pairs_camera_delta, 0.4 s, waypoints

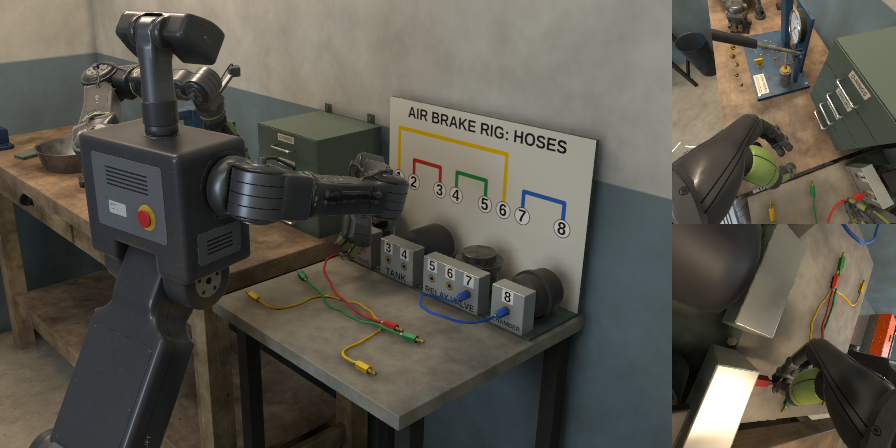R 23 72 1927, -46 64 61, 21 75 -63, 0, tips 16 37 125, 25 50 126, 6 47 126, -10 43 56, -22 42 51. L -226 -160 1887, 61 72 33, 59 -14 -80, 16, tips 15 -31 124, 23 -62 126, 6 -62 125, -10 -40 66, -21 -39 59. Base. Camera 816, -1 -93 -36

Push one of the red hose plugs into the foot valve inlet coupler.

R: position x=+9 y=-3 z=+6 rotation rx=+0.1 ry=+0.2 rz=-0.1 thumb thumb_x=+6 thumb_y=+52 thumb_z=-33 index index_x=-11 index_y=-25 index_z=-15 middle middle_x=-4 middle_y=-23 middle_z=-17 ring ring_x=+0 ring_y=+0 ring_z=+0 little little_x=+1 little_y=-1 little_z=+1 | L: position x=+0 y=+0 z=+0 grip=-1 thumb thumb_x=+0 thumb_y=+0 thumb_z=+0 index index_x=+0 index_y=+0 index_z=-1 middle middle_x=+1 middle_y=-1 middle_z=+0 ring ring_x=+0 ring_y=+0 ring_z=+0 little little_x=+0 little_y=+0 little_z=+0 | base forward=+0 left=+0 turn_left=+0.0
